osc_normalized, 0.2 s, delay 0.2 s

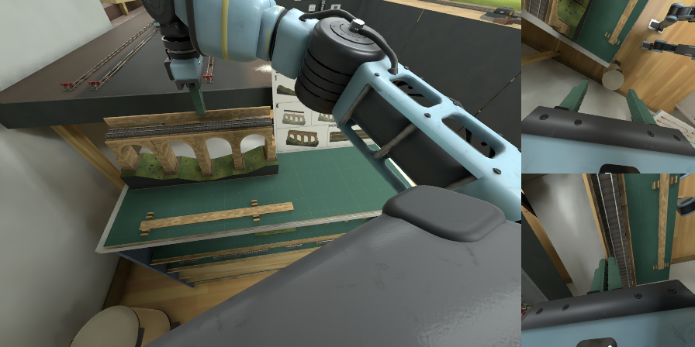R 640 -75 234, 1 0 -100, -95 31 -1, 4. L 503 248 320, 0 0 -100, -100 0 0, 70. Base. Head -26 50. Camera 188 -33 473, 58 -28 -77, -43 -90 0

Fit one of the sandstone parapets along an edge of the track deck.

[-0.008, 0.008, -0.018, -0.014, 0.005, 0.001, 1.00, 0.000, 0.000, 0.000, 0.000, 0.000, 0.000, -0.27, 0.000, 0.000, 0.000, 0.000, 0.000]
